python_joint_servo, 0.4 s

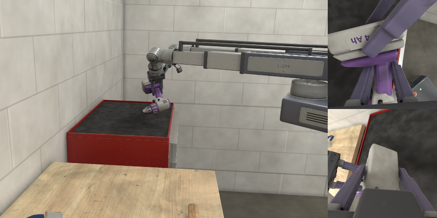R joints -22 217 224 47 -80 -27, 807 319 1152, -11 74 -67, 66 -44 -60, 68. L joints 22 137 132 31 -79 128, 758 328 1111, 37 -41 -84, -48 -85 20, 30. Torso joints 823. Camera -513 1415 1450, 72 -65 -25, -66 -75 3
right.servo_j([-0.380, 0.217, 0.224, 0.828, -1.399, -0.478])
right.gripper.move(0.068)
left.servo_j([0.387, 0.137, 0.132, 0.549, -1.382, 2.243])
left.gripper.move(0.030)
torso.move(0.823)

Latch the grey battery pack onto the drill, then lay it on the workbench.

right.servo_j([-0.382, 0.217, 0.224, 0.822, -1.400, -0.485])
right.gripper.move(0.058)
left.servo_j([0.385, 0.136, 0.132, 0.547, -1.378, 2.248])
left.gripper.move(0.000)
